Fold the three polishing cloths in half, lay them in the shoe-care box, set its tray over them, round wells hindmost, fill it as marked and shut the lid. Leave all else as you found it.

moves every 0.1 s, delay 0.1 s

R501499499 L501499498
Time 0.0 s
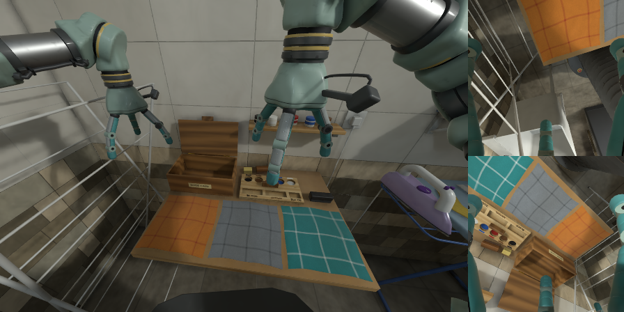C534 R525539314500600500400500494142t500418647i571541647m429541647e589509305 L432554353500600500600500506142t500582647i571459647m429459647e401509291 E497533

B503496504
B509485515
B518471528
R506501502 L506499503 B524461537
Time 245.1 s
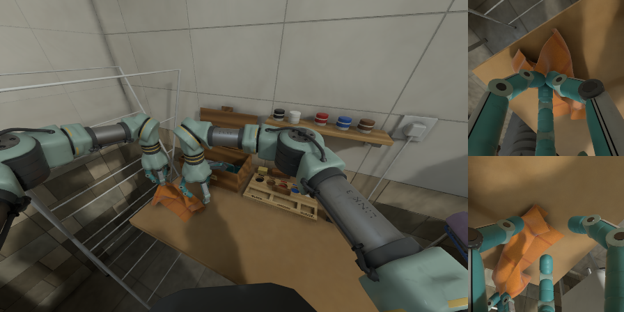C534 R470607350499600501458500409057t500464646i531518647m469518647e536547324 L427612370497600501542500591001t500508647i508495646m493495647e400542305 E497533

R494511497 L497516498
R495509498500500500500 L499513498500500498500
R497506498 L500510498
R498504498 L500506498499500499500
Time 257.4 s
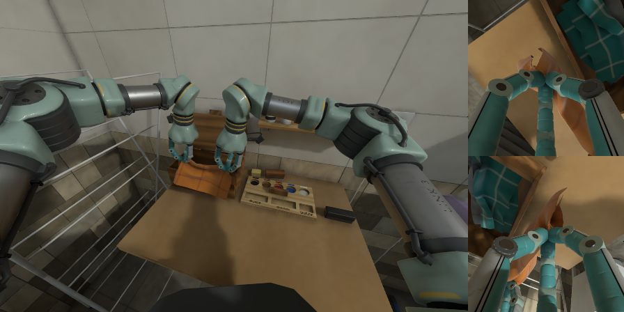C534 R495581358482598511471505404000t500494648i508506647m494506648e569534322 L455581370481598509529497596001t500508647i508495646m493495647e423521309 E497533

hold
hold
hold
hold
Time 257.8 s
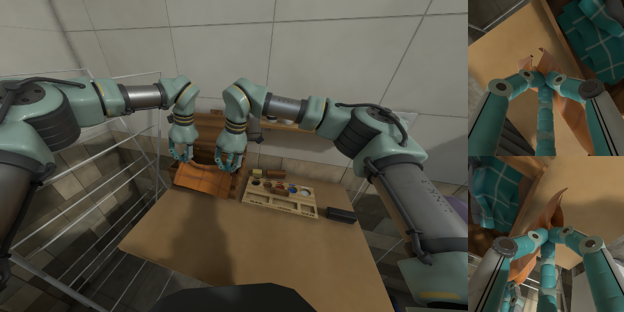C534 R495581358482598511471505405000t500494648i508506647m494506648e569534322 L455581370481598509529497596001t500508647i508495646m493495647e422520308 E497533

hold
hold
hold
hold
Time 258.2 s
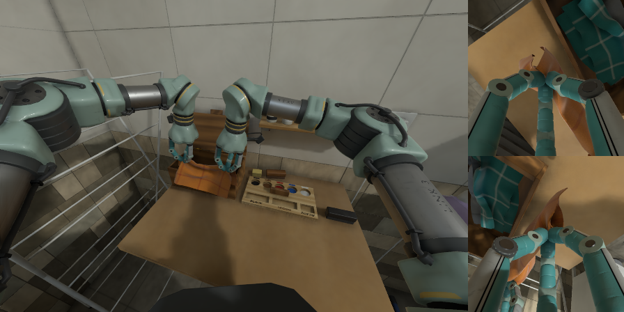C534 R495581358483598511471505405000t500494648i508506647m494506648e569534322 L455581370481598509529497596001t500508647i508495646m493495647e423521308 E497533

hold
hold
hold
hold
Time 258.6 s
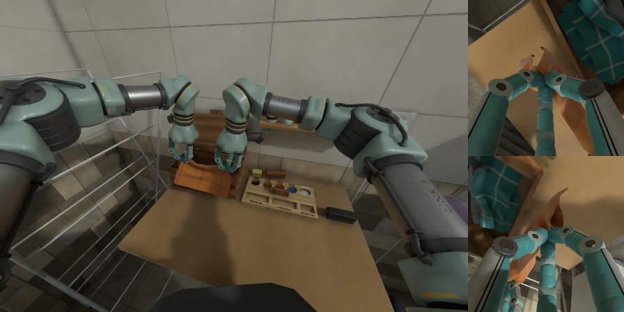C534 R495581358482598511471505404000t500494648i508506647m494506648e569534322 L455581370481598509529497596001t500508647i508495646m493495647e423521308 E497533

hold
hold
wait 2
R499498501501500500500 L498498501501500500500
R497498504 L496498504502500500500
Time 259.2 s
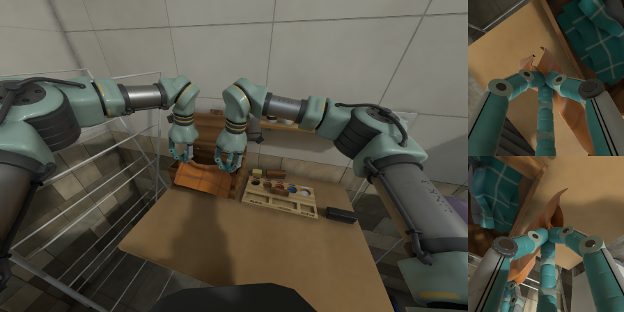C534 R495581358482598511471505405000t500494648i508506647m494506648e569534322 L455581370481598509529497596001t500508647i508495646m493495647e423521308 E497533

R494497508503500500500 L493499508504500501500
R491497512504500500500 L492499511505500501500
R489497516505501500500 L490500515507501501500
R489497519505501499500 L489499518508501501500
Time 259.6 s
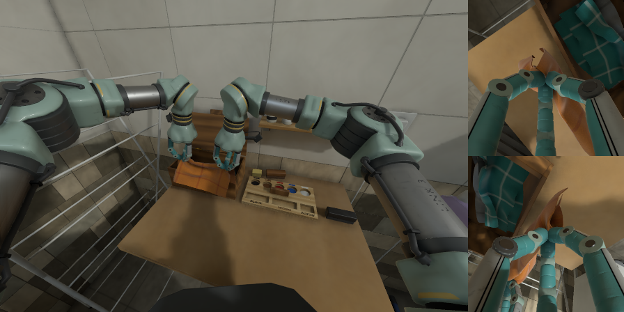C534 R493581361483597514471508405000t500494648i508506647m494506648e565534323 L453581374480597513529493595001t500508647i508495646m493495647e422521308 E497533

R489497519505501499500 L489500519508501502500
R491496520506500499500 L491500519508500502500
R492497520506500500500 L493500519509501502500
R495497520506501500500 L495500520509501501500
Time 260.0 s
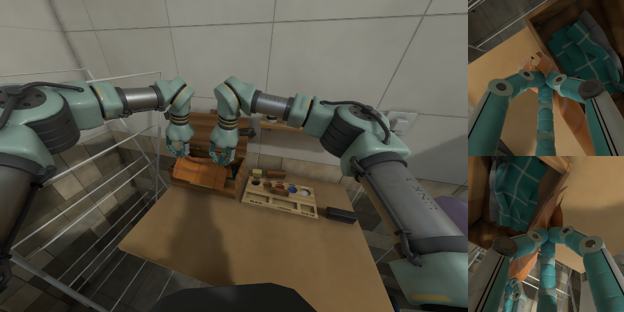C534 R489580369484597520470514406000t500494648i508506647m494507648e559533323 L449582381479595522530485594001t500508647i508495646m493495647e421523309 E497533

R497498519506501500500 L497499520509501501500
R499498519507501499500 L499500519509501500500
R501499520508501499500 L502500519509501499500
R502499520508501498500 L503501519509501498500
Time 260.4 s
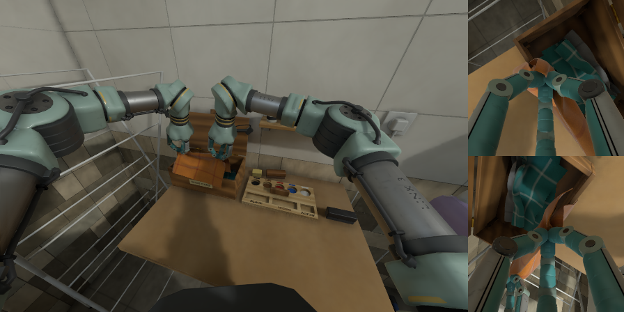C534 R488580376485595527469521407000t500494648i508506647m494507648e556533323 L448582388478592533532475591001t500508647i508495646m493495647e421525310 E497533

R503499521508501498500 L503501520509501497500
R503498521509501498500 L504502521510502497500
R504499521509501498500 L504502521510502497500
R504499521509501498500 L505502521510502497500
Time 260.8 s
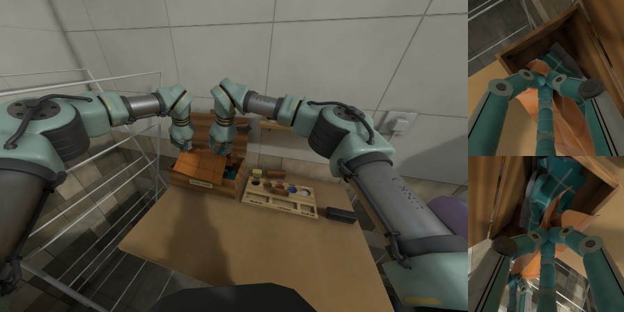C534 R489580383487593535469530410000t500494648i508506647m494507648e554534323 L449583395481589541532466588001t500508647i508495646m493495647e421528311 E497533

R505499521509501498500 L505503521509501497500
R505499521509501498500 L506503521509502496500
R507499522509501498500 L507503521509502496500
R508500522508501497500 L507504521509502496500
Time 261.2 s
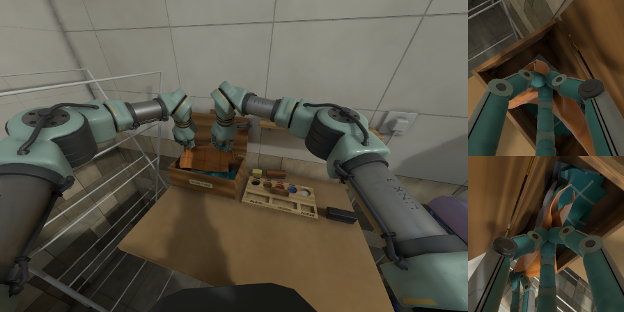C534 R490580393490588546469541414000t500494648i508506647m494507648e552535323 L451584405487584552532454583001t500508647i508495646m493495647e422534313 E497533

R508500523509501497500 L508504523509502496500
R508501523509501496500 L508505523509502495500
R507502522509501497500 L508506522509502495500
R506504518508501497500 L507508518508502495500
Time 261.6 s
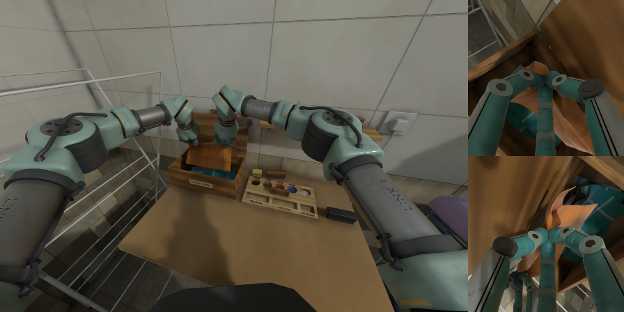C534 R493580401494584554470550419000t500494648i508506647m494507648e550537324 L453586413492579561531444577001t500508647i508495646m493495647e424539315 E497533

R504506510506501497500 L504511511505502496500
R502509502 L502513504502501497500
R500513495499501499500 L500517497498500498500
R498517490496501500500 L499518492495500499500
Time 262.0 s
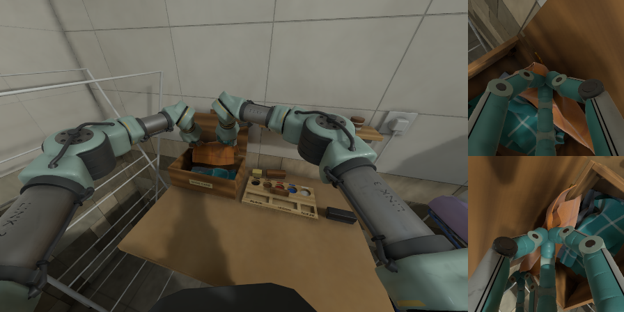C534 R494583405497580559471556423000t500494648i508506647m494507648e550539324 L455590418497576565530439573000t500507647i508495646m493495647e425544316 E497533

R497518485493500500500 L497517488493500499500
R496516481492499500500 L496514486493500500500
R496515482491499500500 L496511486494500500500
R497515484492500501500 L497508488494500501500
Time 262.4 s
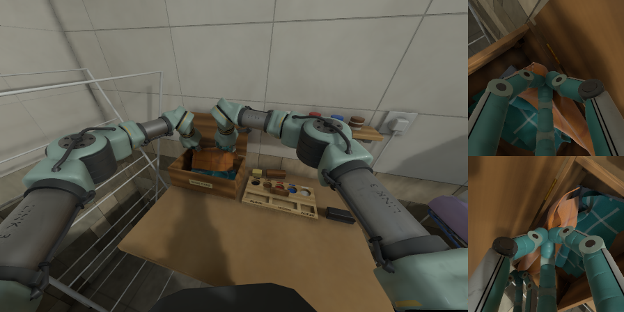C534 R493589401497584554471551419000t500494648i508506647m494507648e549541324 L454596415498580559529444577000t500508647i508495646m493495647e424546316 E497533

R498517491 L498506492496500500500
R500519498499500500500 L500505498
R502520504501500499500 L501504502500500499500
R504520507503500498500 L502503505502500498500
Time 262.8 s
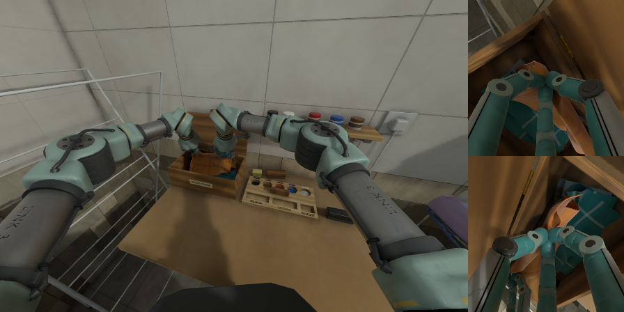C534 R492596398497587548471545416000t500494648i508506647m494507648e549545325 L453600413498584555529448580001t500508647i508495646m493495647e424547316 E497533

R505519511505501498500 L503503506503501498500
R505518513506501498500 L504503507504501499500
R504518512507501497500 L504502507504500500500
R504517510506501497500 L504502505504500500500
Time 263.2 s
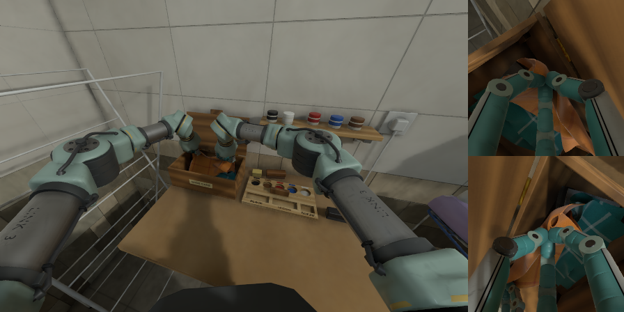C534 R493603403500585553471550419000t500494648i508506647m494507648e547550325 L454601415499582558529445578001t500508647i508495646m493495647e425549317 E497533

R503515504503500498500 L502505500500500500500
R501514497499500499500 L499508494496500501500
R498512490496500500500 L497512488492500501500
R497512486494500500500 L496514483491499501500
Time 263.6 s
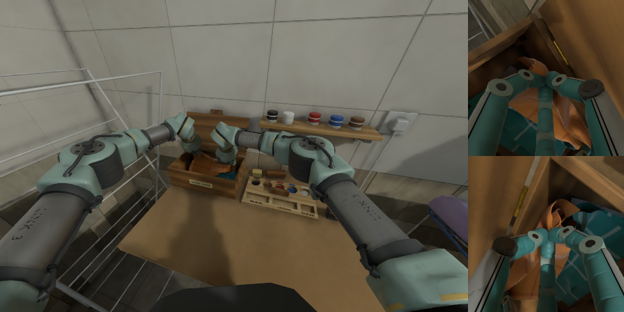C534 R494609404502584555472553420000t500494648i508506647m494507648e546553325 L454604416499582557529446579001t500508647i508495646m493495647e427550317 E497533

R496512484493500500500 L495516480491499501500
R496511483493500501500 L494517479490499502500
R496511484494500501500 L495516480490500502500
R497511485494500501500 L495515481489499503500
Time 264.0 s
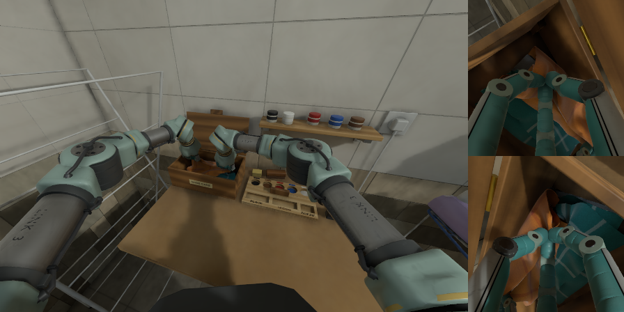C534 R492614399501588548472546416000t500494648i508506647m494507648e546554326 L452610410497588547529456585001t500508647i508495646m493495647e426551317 E497533

R498511486494500501500 L496513482489499503500
R497510487494500501500 L496513482489499503500
R498509488495500501500 L496512483490499502500
R498508489495500501500 L496510484491499502500
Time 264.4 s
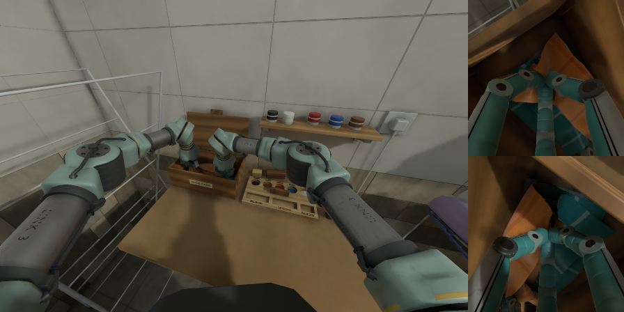C534 R491618395500591542471540413000t500494648i508506647m494507648e545556326 L450616404494593535530468590001t500508647i508495646m493495647e427552317 E497533

R499506491496500501500 L497508487493500502500
R499504493497500501500 L498505490494500501500
R500502496
L501500495
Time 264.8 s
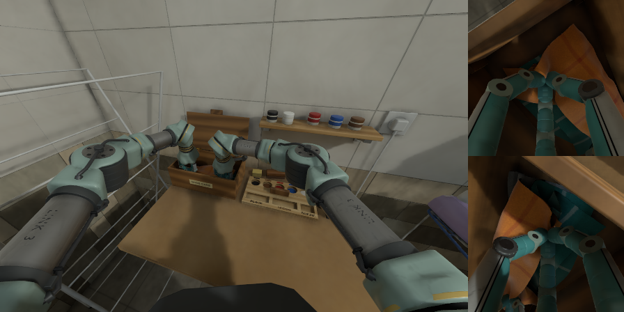C534 R490621392499593538471536411000t500494648i508506647m494507648e545557326 L449619400492596527530476593001t500508647i508495646m493495647e429553318 E497533

hold
hold
L500498498
L500498498
hold
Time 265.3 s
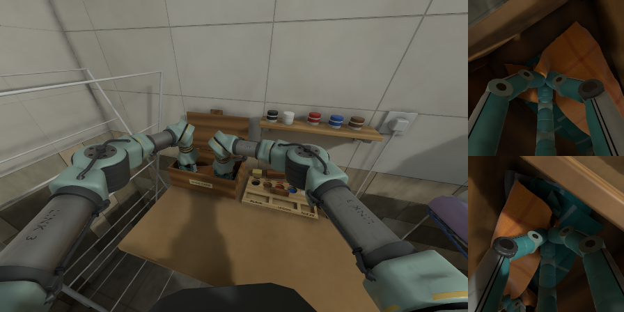C534 R490621392499593537471535411000t500494648i508506647m494507648e545558326 L449619400492596526530477593001t500508647i508495646m493495647e429553318 E497533

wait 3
L500499497
hold
hold
L500498497
hold
hold
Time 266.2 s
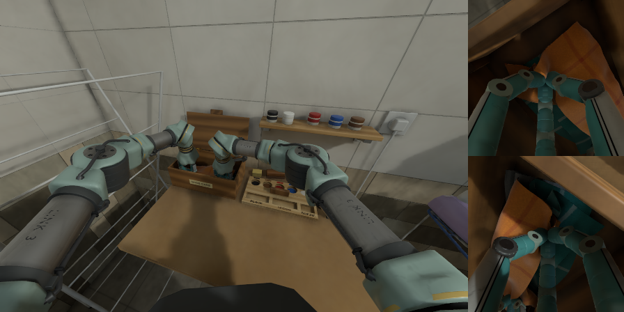C534 R490621392499593537471535411000t500494648i508506647m494507648e545557326 L449619399492596526530477593001t500508647i508495646m493495647e428553318 E497533

R501495498 L501495498501500501500
R501490498501500500500 L501491499502500501500
R502484499 L502486500503500501500
R502479500502500501500 L502481501504500500500
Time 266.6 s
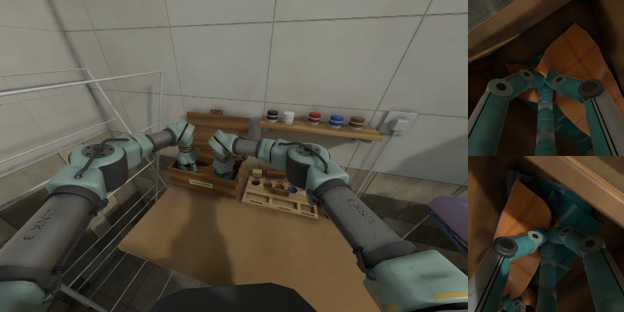C534 R490619392499593538471536411000t500494648i508506647m494507648e546556326 L449617400492596528530476592001t500508647i508495646m493495647e428552317 E497533

R503474501 L503477503505500500500
R503471502502499501500 L503474504505500500500
R503469503 L504473505506500501500
R503469503502500501500 L504473506506500501500
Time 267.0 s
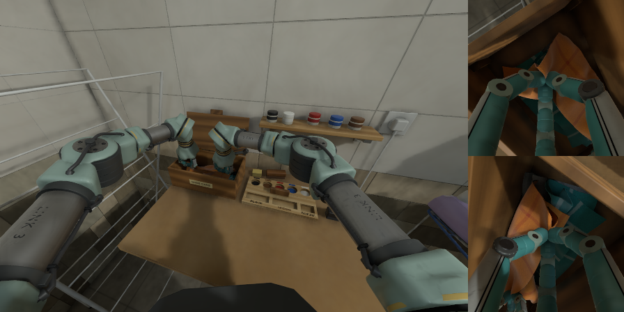C534 R491610393498592540471538412000t500494648i508506647m494507648e547551326 L450609402491594534530470591001t500508647i508495646m493495647e427547317 E497533

R503469504504500501500 L505474507508501500500
R503469505506500501500 L504473508510501499500
R504469507507500501500 L504473509511501499500
R504470508507500501500 L505474510511501499500
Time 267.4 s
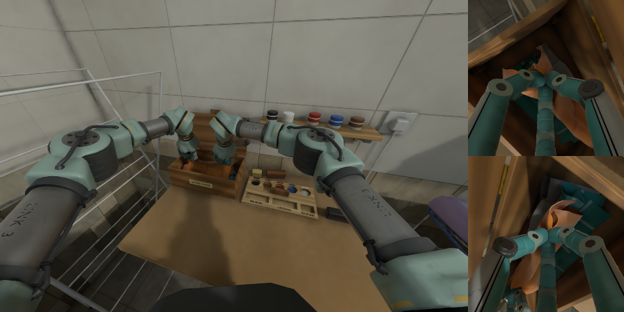C534 R492601395497590544471541414000t500494648i508506647m494507648e548546325 L451601405492590542530462587001t500508647i508495646m493495647e426544316 E497533

R504470509507500501500 L506475512511501499500
R505471510507500501500 L506476513512501499500
R505472511508500500500 L506478514512500498500
R505473512508500500500 L505479514512501498500
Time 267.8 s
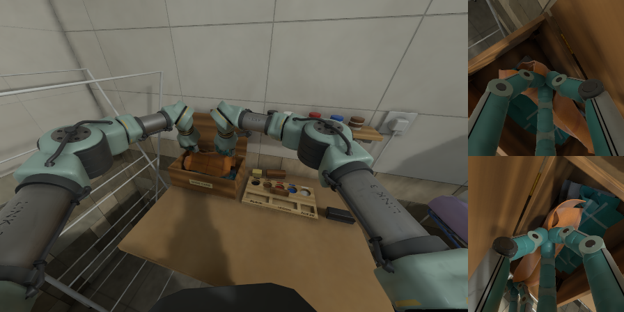C534 R493590400496585552470549418000t500494648i508506647m494507648e550540324 L453592411494583555531449580000t500508647i508495646m493495647e424541315 E497533

R505474513509500499500 L505481515511501497500
R506475515510500499500 L506483516511501497500
R506478515510501499500 L506485516510501497500
R506482514509501499500 L506488514509501498500
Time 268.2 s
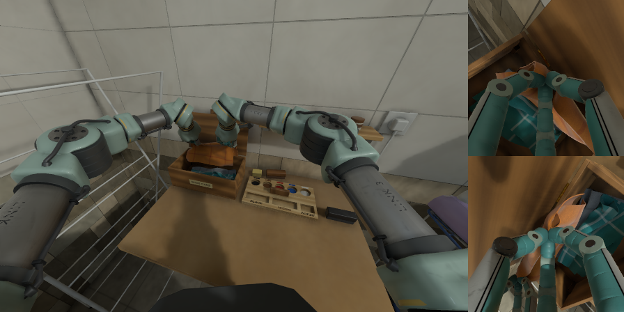C534 R494582405497580560471557423000t500494648i508506647m494507648e551538324 L455587417497576564530439574000t500507647i508495646m493495647e424541315 E497533

R505485511507501499500 L505490511507501498500
R504489508506500499500 L504493508506501498500
R502493504
R501496501
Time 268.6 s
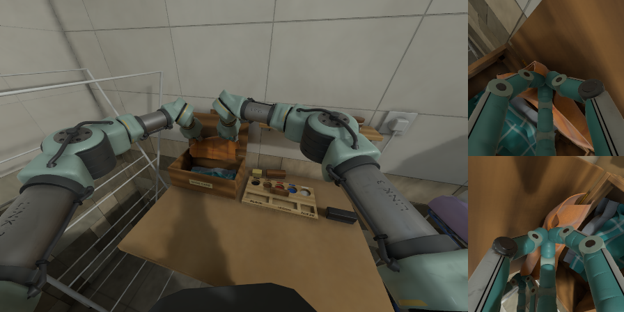C534 R496577410498574567471564429000t500494648i508506647m494507648e550537324 L456584421500571571529433568000t500507647i508495646m493495647e425542316 E497533

hold
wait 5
R501501498 L500500498
R501503498 L500502498499500500500
R501507498499500500500 L500505497
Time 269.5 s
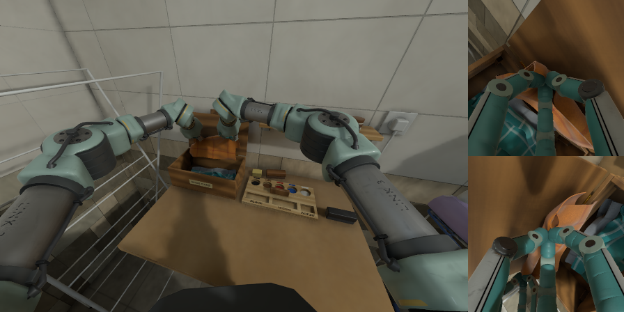C534 R496577410498574567471564429000t500494648i508506647m494507648e551537324 L456584421500571571529432568000t500507647i508495646m493495647e425543316 E497533

R501509498498500500500 L500508496498500500500
R500512497 L500511496498500500500
R500513496498500500500 L499513495497500500500
R499515496498500500500 L499514495497500500500
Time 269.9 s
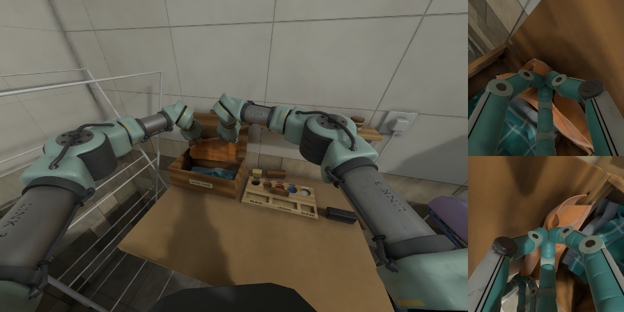C534 R496581409498575566471563428000t500494648i508506647m494507648e550539324 L456587421500572569529434569000t500507647i508495646m493495647e425544316 E497533

R500514496497501500500 L499514495496500500500
R499514495497500500500 L499514495496500500500
R499514494497500500500 L500514494496500500500
R499515492496500500500 L500514493497500500500
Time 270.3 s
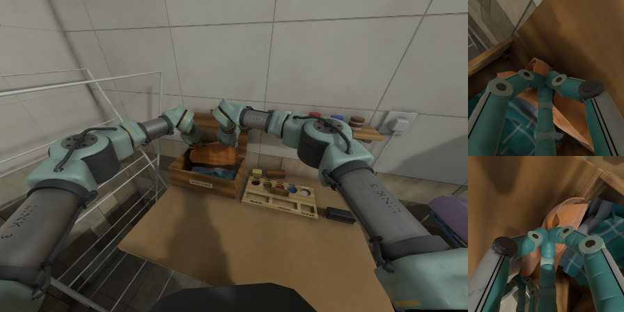C534 R495587408499578563471560426000t500494648i508506647m494507648e550541325 L455593420500575566529437572000t500507647i508495646m493495647e425547316 E497533

R500514492496500500500 L500513493497500500500
R499513491496500500500 L498512493496500500500
R498512490496500500500 L498510493496500500500
R498512489496500500500 L498508492496500500500
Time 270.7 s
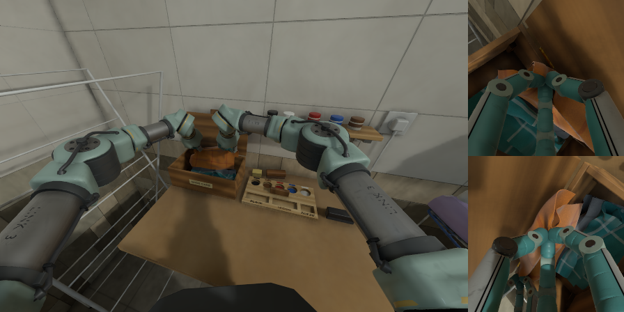C534 R495592406499580559471556423000t500494648i508506647m494507648e549544325 L455598418500578562529440575000t500507647i508495646m493495647e425549316 E497533

R498513490497500500500 L498507491496500500500
R499514493497500500500 L497507490496500501500
R500514495 L498507490495500501500
R500513497498500500500 L498507491495500501500
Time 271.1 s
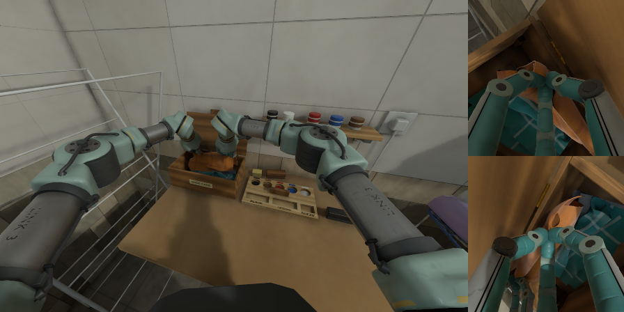C534 R494597403499583556471553420000t500494648i508506647m494507648e549546325 L454601415500581558529444578000t500507647i508495646m493495647e424549316 E497533

R501511497 L499506491495499500500
R501509498499500499500 L499504492496499500500
R501506498 L499502494
R500503499 L500500496
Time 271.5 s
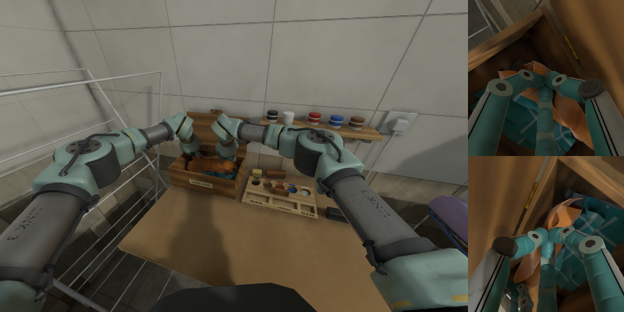C534 R494602403499584555471552420000t500494648i508506647m494507648e549548325 L453604413499584554529449581000t500507647i508495646m493495647e425549316 E497533

L500499497
hold
hold
hold
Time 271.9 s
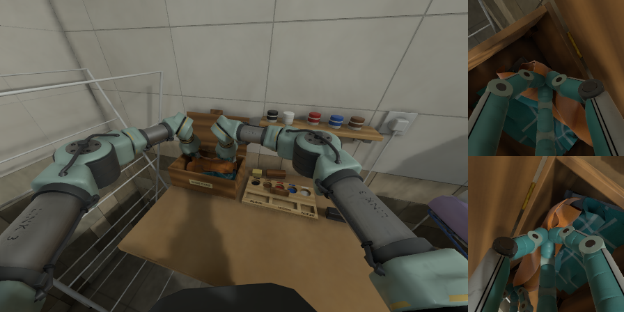C534 R494603403500584554471552420000t500494648i508506647m494507648e548548325 L453604413499585553529449581000t500507647i508495646m493495647e424549316 E497533

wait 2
R501498498 L501496498
L501492498
L502488498502500501500
L503484499503501501500
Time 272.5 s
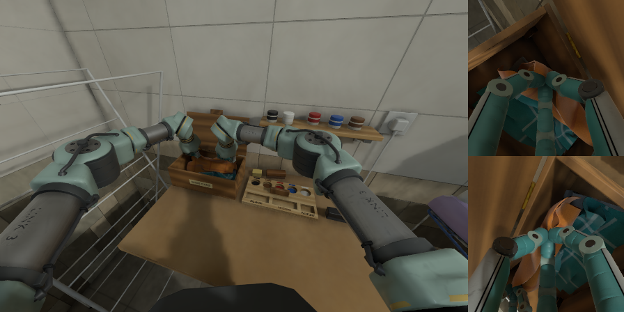C534 R494602403500584554472552420000t500494648i508506647m494507648e548548325 L453603413499584554529449581000t500507647i508495646m493495647e424548316 E497533

R502497499500501500500 L503483500504501501500
L503482502504500500500
L504484504504500500500
R501498499 L504486505504500500500
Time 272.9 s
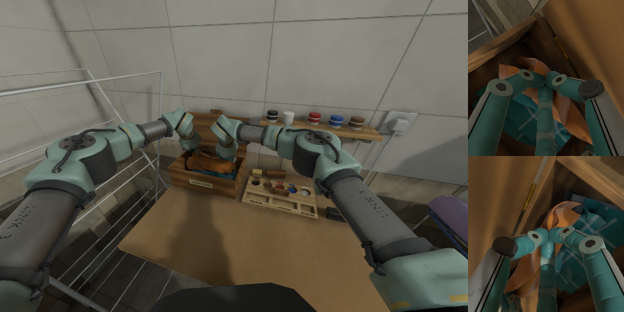C534 R494602403500584554471552420000t500494648i508506647m494507648e548548325 L454597414498582557529445578000t500507647i508495646m493495647e424546316 E497533

L505490507505500500500
R501498500501500500500 L505492509506500499500
R501499500 L506495512508501499500
R501500500502500500500 L506497513508501498500
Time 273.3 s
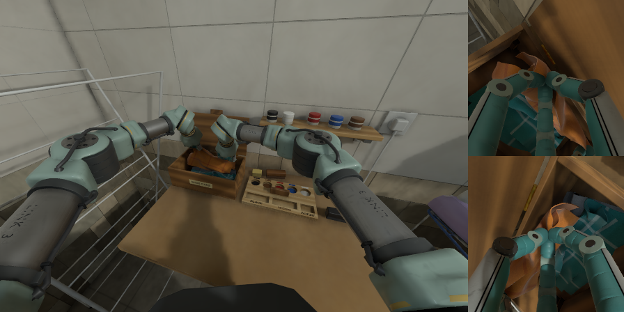C534 R494602404500584555471552420000t500494648i508506647m494507648e548548325 L455595417499579562529441575000t500507647i508495646m493495647e425546316 E497533

R501501500 L505500509507501498500
R502501500502500500500 L503504504
R502503500 L500509499
R501505500502500499500 L498514496500500500500
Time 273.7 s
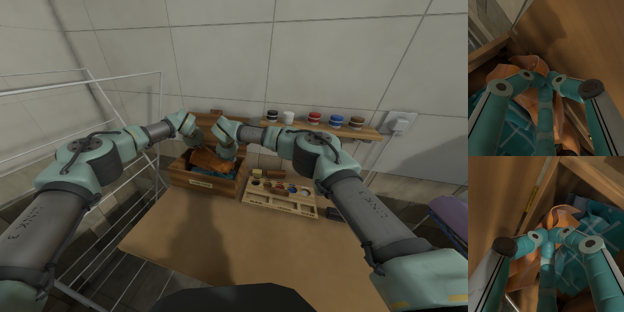C534 R494603404500583556471554421000t500494648i508506647m494507648e548549325 L457595421501574567529435571000t500507647i507495646m493495647e426548317 E497533

R501506499 L497516494498500500500
R500507499 L497516493497500500500
R501508498500500499500 L497514492496500500500
R501509498 L497512490495500501500
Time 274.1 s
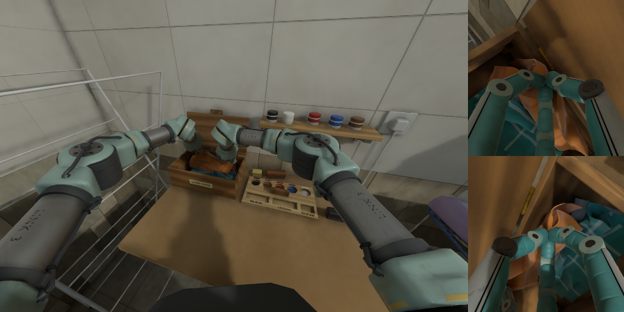C534 R494606405501582557471555422000t500494648i508506647m494507648e548551326 L456602419501576565529438573000t500507647i507495646m493495647e425551317 E497533

R500508497499500499500 L497511489494500501500
R500507496498500500500 L497510488493499501500
R499506494497500500500 L497509488493499501500
R499505493497500500500 L498508489493499501500
